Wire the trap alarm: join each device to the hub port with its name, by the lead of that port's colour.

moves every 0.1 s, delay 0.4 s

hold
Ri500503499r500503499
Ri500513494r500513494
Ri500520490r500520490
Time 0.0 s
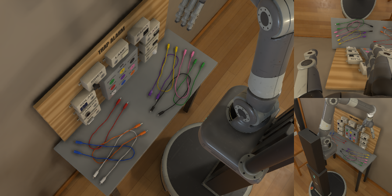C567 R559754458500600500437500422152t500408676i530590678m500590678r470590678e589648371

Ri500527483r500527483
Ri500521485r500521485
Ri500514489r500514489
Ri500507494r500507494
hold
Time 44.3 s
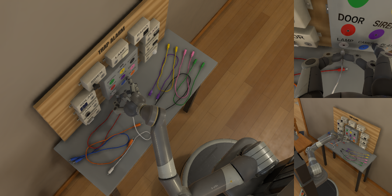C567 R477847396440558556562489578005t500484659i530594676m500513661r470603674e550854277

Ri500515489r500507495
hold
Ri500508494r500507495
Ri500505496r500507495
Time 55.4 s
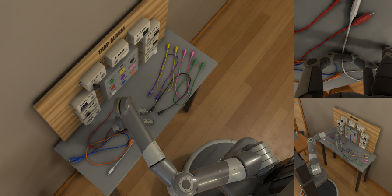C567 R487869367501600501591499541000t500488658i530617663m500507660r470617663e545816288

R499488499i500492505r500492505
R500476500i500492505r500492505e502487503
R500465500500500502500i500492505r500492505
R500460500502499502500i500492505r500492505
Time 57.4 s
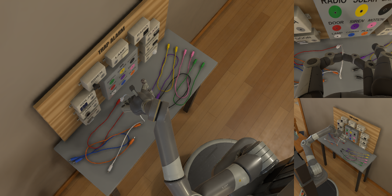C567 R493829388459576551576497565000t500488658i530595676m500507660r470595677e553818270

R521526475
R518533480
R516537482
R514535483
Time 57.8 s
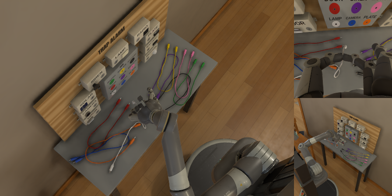C567 R501841380457574552575497566000t500488658i530595676m500507660r470595677e558828260

R513532484
R511528488
R506522493
R503518497
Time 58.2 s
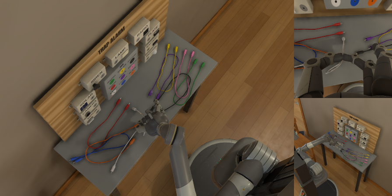C567 R509855371458574552575497566000t500488658i530595676m500507660r470595677e567841250

hold
hold
Rr500495502
hold
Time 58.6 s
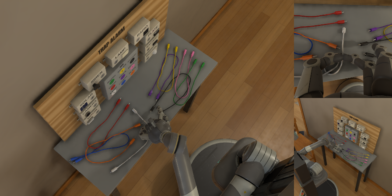C567 R512864366459574554574493567000t500488658i530595676m500507660r470599674e575851245

Rt500506496i500503499m500489493r500498501
Rt500500498i500514493m500498497r500506497
Rt500492500i500518490m500509499r500517489
Rt500490500i500521486m500512500r500513492
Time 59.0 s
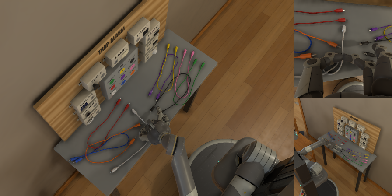C567 R512865366461574555573489567000t500488658i530595676m500507660r470600674e576853245

Rt500490501i500518487m500511500r500516488
Rt500495501m500506501r500511490
Rt500498500i500506495r500508493
Rr500505495
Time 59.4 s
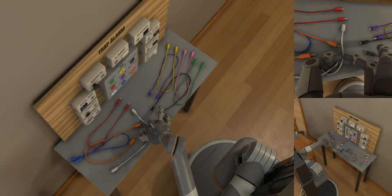C567 R513866366461575554574491566004t500485657i530609668m500512659r470613666e576853245

hold
Rr500500501e501493497
R500500500500500501500e503485494
Rr500497503e504481493
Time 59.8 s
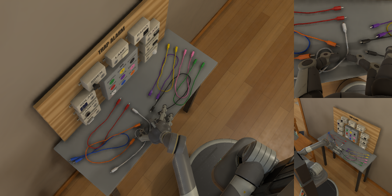C567 R513867366459575552575495566019t500478658i530624658m500520660r470628654e576853245

Re503483495
Rr500497503
Rr500497503e499506502
hold
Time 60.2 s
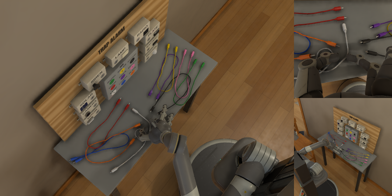C567 R513867366458574552575496566019t500478658i530624657m500520660r470629652e576850244

Rr500497502
R500500500
R499498500r500497502
R498490501501500502500r500496504
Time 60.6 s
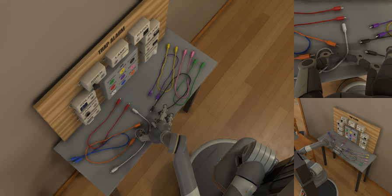C567 R513867366459574553576496565019t500478658i530624657m500520660r470627655e577846243

R497481504503499503500r500496503
R493475508509499504500r500505495
R489475513515499505500r500505496
R488482512516499506500e506533503
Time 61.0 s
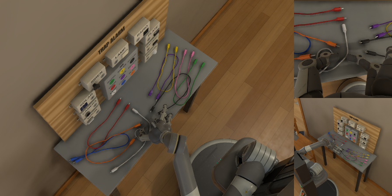C567 R513866366459574553576496565019t500478658i530624657m500520660r470622659e577847243

R491489511514499505500e508523500
R495495506508499503500e506512499
R498498502e503505498
R500500500501500501500
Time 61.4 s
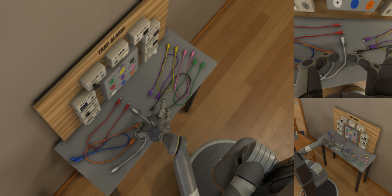C567 R509855370454562563575490565019t500478658i530624657m500520660r470624657e576851244

hold
hold
hold
R498508509500493500500
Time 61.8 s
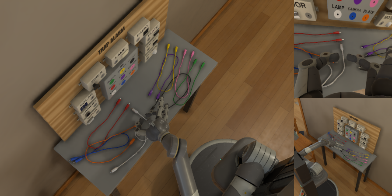C567 R507853373451554568575487565019t500478658i530624657m500520660r470625657e578856244

R495515517500486499500
R495516520500485500500
R496512516500487501500
R498507510500492500500
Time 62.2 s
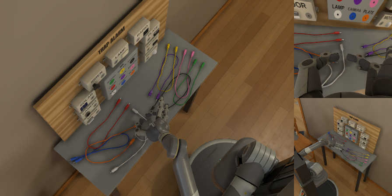C567 R506854373449554567574487566019t500478658i530624657m500520660r470625657e579857244

R499502503500497500500
hold
hold
hold
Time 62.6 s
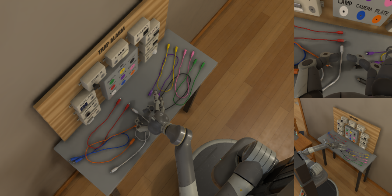C567 R504860380437554556559486579019t500478658i530624657m500520660r470625657e571855250

R496505504
R490510507
R486513510
R485513510e493503508
R488512509e494500507
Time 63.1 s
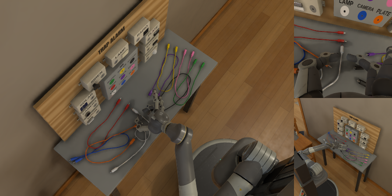C567 R504860380437554555558486580019t500478658i530624657m500520660r470625657e569855251

R492509506
R496506503
hold
hold
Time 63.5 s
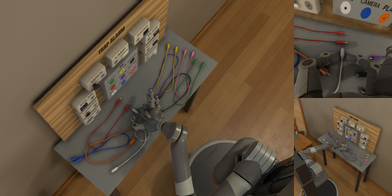C567 R498865384437554555558486580019t500478658i530624657m500520660r470625657e566857255

hold
Rt500501501
Rt500505500m500495500
hold
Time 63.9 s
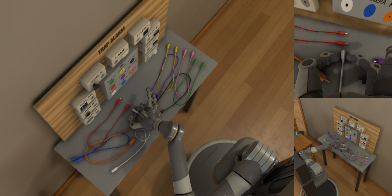C567 R496868386437554555558486580019t500478657i530624657m500520660r470625657e565858256

Rt500505500m500495500
Rm500495500
Rt500503500m500495500
Rt500504500m500499500
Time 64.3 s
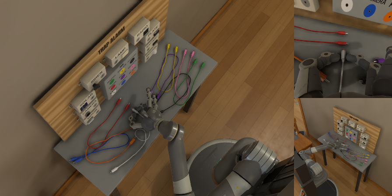C567 R496868386437554555558486580015t500480658i530624657m500518660r470625656e565858256

Rt500500499m500499499
Rt500503497i500497503m500492495r500497503
Rt500507495i500494505m500485491r500493506
Rt500510494i500493506m500481489
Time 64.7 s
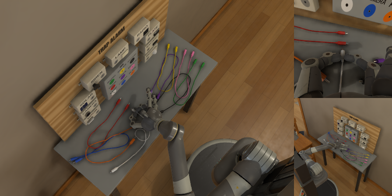C567 R496868386437554555558486580006t500484658i530624657m500513661r470625656e565858256

Ri500492506r500492507
Rt500512493i500492506r500492506
R499501500499499501500i500492506m500481488
Ri500492505r500492506
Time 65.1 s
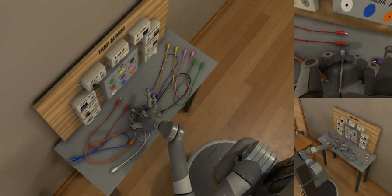C567 R496868386437554556558486580006t500484658i530621660m500513660r470623658e565858256

Ri500492505r500492506
R499494500t500516489i500492505m500474482
R500482499t500518488i500492505m500472480
R504468496497501501500i500492504m500471480r500492505
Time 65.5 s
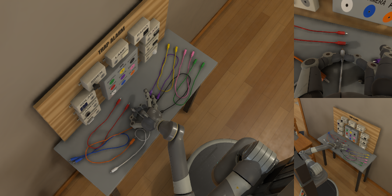C567 R496867386437554556558485580006t500484658i530611667m500513660r470620661e565858256

R510456491494502501500t500516490i500494503m500475484r500492505
R510455487493503500500t500513493i500494503m500480488r500492505e500452493
R506460486495504500500t500510494i500494502m500484490r500492505
R490474497498503499500t500512493i500497501m500481488r500492505
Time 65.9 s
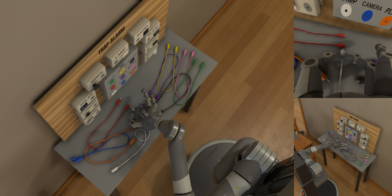C567 R496862385437554555558486580006t500484658i530601673m500513660r470613666e565855256

R469493518502502499500t500514491m500478486r500491504
R458506532503501500500m500479486
R459509533503500501500t500510494i500499501m500484490r500494502e475514533
R467506527t500512493i500499500m500481488e480511529
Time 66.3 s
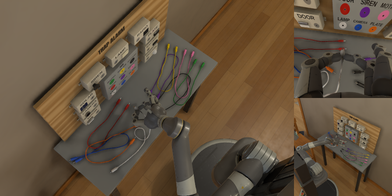C567 R499844380439558553562493578006t500484659i530593677m500512661r470603672e565836252

R475505521t500514491i500500499m500478485e485506524
R484501513t500516490i500501499m500476483
Rt500517489m500473481
Rm500474482
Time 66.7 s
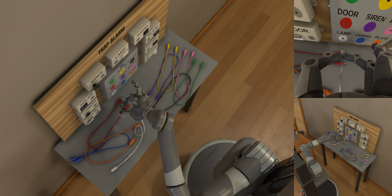C567 R483846393440557556563490577006t500484659i530593677m500512661r470595676e556837264

Rt500513491i500497502m500479486r500497502
Rt500510494i500496502m500484490r500496502
Ri500514493r500514493
Ri500517491r500517491
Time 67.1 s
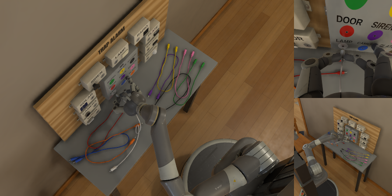C567 R477846397440557556563490577005t500484659i530594676m500512661r470594676e551838270

Ri500517490r500517490
Ri500516489r500516489
Ri500515489r500515489
hold
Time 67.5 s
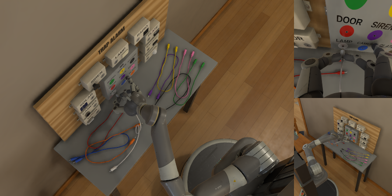C567 R477846397439556556563490577005t500484659i530599674m500512661r470599674e551839270

Ri500507495r500507495
Ri500504497r500504497
hold
hold
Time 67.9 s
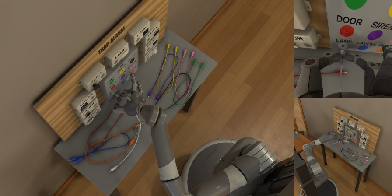C567 R477846397439556556563490577005t500484659i530619661m500512661r470619661e551839270

R500500501
R499500502
R498500503
R497500504
R496500504
R497500503
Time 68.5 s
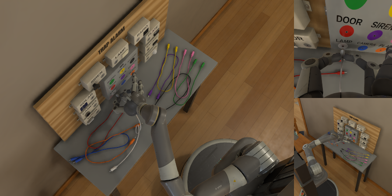C567 R477846397439556556563490577005t500484659i530624657m500512661r470624657e551839270

R497500502501500500500
R497500502
R497500502
R498500502
